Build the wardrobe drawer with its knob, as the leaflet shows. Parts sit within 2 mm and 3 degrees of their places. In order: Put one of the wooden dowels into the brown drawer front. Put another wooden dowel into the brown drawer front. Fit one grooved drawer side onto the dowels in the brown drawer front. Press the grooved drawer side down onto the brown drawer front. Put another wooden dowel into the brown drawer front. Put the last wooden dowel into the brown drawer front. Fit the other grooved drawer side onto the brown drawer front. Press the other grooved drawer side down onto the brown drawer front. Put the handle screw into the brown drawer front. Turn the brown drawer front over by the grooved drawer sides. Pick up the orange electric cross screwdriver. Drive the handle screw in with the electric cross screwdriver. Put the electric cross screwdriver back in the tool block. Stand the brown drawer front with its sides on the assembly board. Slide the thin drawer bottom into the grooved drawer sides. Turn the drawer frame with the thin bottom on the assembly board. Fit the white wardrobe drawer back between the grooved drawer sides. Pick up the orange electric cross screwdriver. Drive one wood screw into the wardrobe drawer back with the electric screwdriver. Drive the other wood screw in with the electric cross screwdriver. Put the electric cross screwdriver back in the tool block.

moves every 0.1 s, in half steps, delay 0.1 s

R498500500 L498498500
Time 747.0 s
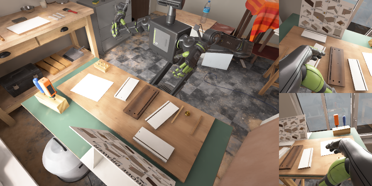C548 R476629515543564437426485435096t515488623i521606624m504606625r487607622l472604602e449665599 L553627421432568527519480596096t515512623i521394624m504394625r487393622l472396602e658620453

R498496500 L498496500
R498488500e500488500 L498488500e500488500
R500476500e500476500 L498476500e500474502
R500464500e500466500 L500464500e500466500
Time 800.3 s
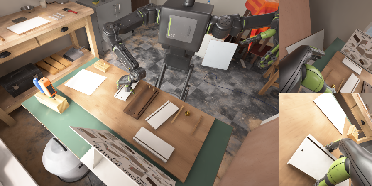C548 R483683428509598517410500543096t515491624i523602626m506603625r490540566l478540559e462602464 L616582385427568496477480595096t515512623i521394624m504394625r487393622l472396602e698575459

hold
hold
Rt500506501i500498500m500496500
R500500502i500497500
Ri500498500m500495500
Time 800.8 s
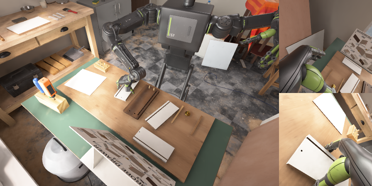C548 R483683428509598517410500543094t516492624i523601626m506602625r490540566l478540559e462602464 L616582385427568496477480595096t515512623i521394624m504394625r487393622l472396602e698575459

R500498502500500498500t499503500i501506499m500495500
Rt500498500m500495500
Rm500495500
Rt500499500m501500500
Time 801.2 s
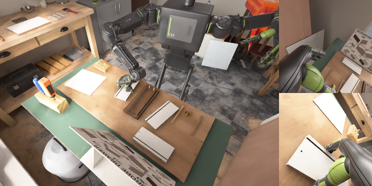C548 R483683428510598517410501543087t515496625i524600626m506596625r490540566l478540559e462602464 L616582385427568496477480595096t515512623i521394624m504394625r487393622l472396602e698575459

Rt500516502i499495502m500494500r500500499l501500499
Rt501533501i499486503m500486499r500500497l501500498
Rt502546496i499479503m499478497l501500497
Rm500476497r500500497
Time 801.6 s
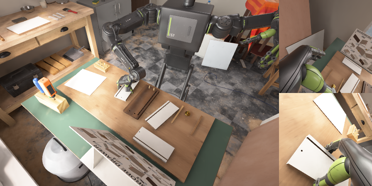C548 R483683428510598517410501543081t516500626i523597627m506595625r490540565l479540558e462602464 L616582385427568496477480595096t515512623i521394624m504394625r487393622l472396602e698575459

Ri499482502m500475496r500500497l500500498
Ri499483502l500500498
R498496502r500500497l500500498
R500488502498500502500t500541496l500501498
R500472502r500501497l500501498
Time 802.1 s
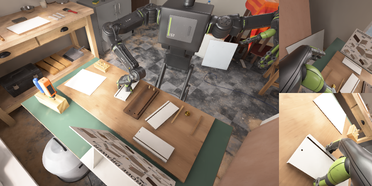C548 R483683428510598517410501543079t516501626i523596627m506595625r490540560l479540555e462602464 L616582385427568496477480595096t515512623i521394624m504394625r487393622l472396602e698575459

R500458504496500502500
R502448502496496498500r500501498l500501498e488466512
R502444498494492494500e488462514
R504454496492486488500
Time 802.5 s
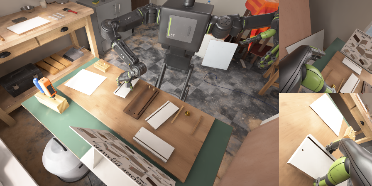C548 R484675428509599515409501542079t516501626i523596627m507595625r490541558l478541552e460597466 L616582385427568496477480595096t515512623i521394624m504394625r487393622l472396602e698575459

R506470494490480482500m499475497r500501499
R506480492490476480500
R506482490488476480500
R506482490488476480500
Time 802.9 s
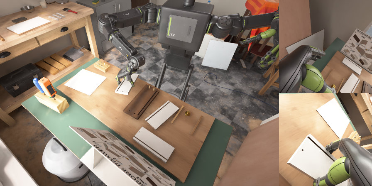C548 R486667426520597509405517526079t516501626i523596627m506595625r490542556l478542551e455592473 L616582385427568496477480595096t515512623i521394624m504394625r487393622l472396602e698575459

R506482492488476478500
R506484492488476478500
R506484492488476480500
R506484490488476480500
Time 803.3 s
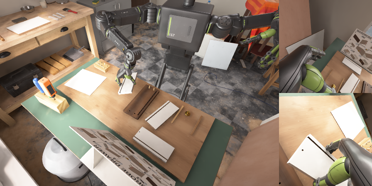C548 R487664424533594506406532509079t515501626i523596627m506595625r490542556l478542551e452592479 L616582385427568496477480595096t515512623i521394624m504394625r487393622l472396602e698575459

R506484490486474478500
R506484492486476478500
R506482492488476480500
R506484490488476480500
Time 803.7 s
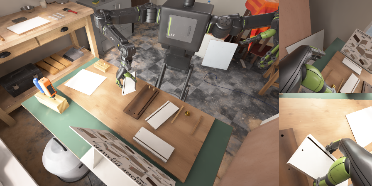C548 R490661421547588505413547488079t515501626i523596627m506595625r490542556l478542551e449593486 L616582385427568496477480595096t515512623i521394624m504394625r487393622l472396602e698575459

R506484488488476478500
R506484490488476480500e494502520
R506484490486476480500e494502522
R506484490486478478500
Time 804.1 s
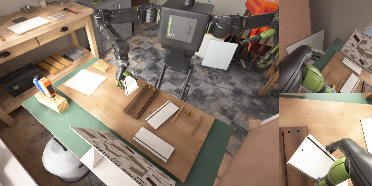C548 R492658418559580508425558468079t515501626i523596627m506595625r490542556l478542551e447594491 L616582385427568496477480595096t515512623i521394624m504394625r487393622l472396602e698575459

R506486490488478478500
R506484490488476480500
R508486490488476480500
R508484490488476480500
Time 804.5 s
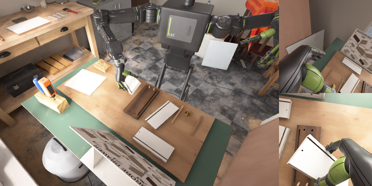C548 R494654416570570512443565450079t515501626i523596627m506595625r490542556l478542551e446596494 L616582385427568496477480595096t515512623i521394624m504394625r487393622l472396602e698575459

R510486492488476480500
R514486496488476480500
R518486502486476480500
R520484508486476478500
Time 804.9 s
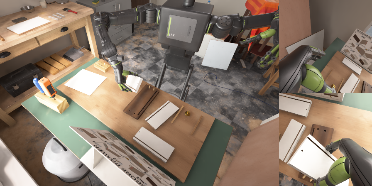C548 R497651414577560520465567435079t515501626i523596627m506595625r490542556l478542551e446600494 L616582385427568496477480595096t515512623i521394624m504394625r487393622l472396602e698575459

R522486510488476478500
R524486510488476480500
R524486512488476480500
R524486512488476480500
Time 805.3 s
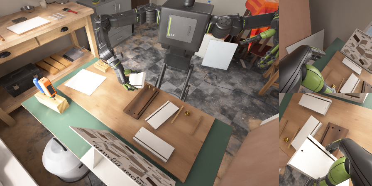C548 R502648416582549530489564424079t514501626i523596627m506595625r490542556l478542551e446604495 L616582385427568496477480595096t515512623i521394624m504394625r487393622l472396602e698575459

R526486510488476480500
R526484510488476478500
R526484512488476478500e506514486
R526486510488476480500
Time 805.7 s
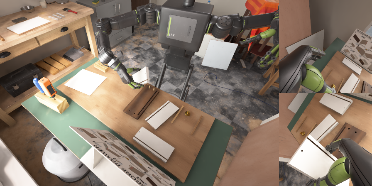C548 R507645418582539541514557419079t514501626i523596627m506595625r490542556l478542551e447609493 L616582385427568496477480595096t515512623i521394624m504394625r487393622l472396602e698575459

R526486510488476480500
R526486510490476480500
R526484512488476480500
R526484512488476478500
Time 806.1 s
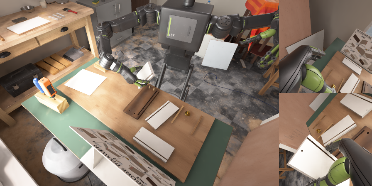C548 R513642420579530553537546419079t514501626i523596627m506595625r490542556l478542551e450613489 L616582385427568496477480595096t515512623i521394624m504394625r487393622l472396602e698575459

R528484512488476478500
R528484510488476480500
R526486510488476480500
R526484510488476480500
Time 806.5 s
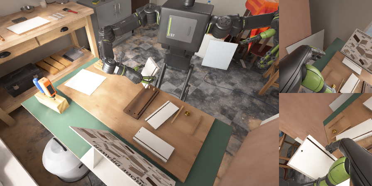C548 R518638423572524565558530424079t514501626i523596627m506595625r490542556l478542551e453618484 L616582385427568496477480595096t515512623i521394624m504394625r487393622l472396602e698575459

R528484512488476480500
R528484512488476478500
R526484512490476478500
R524492510490478482500
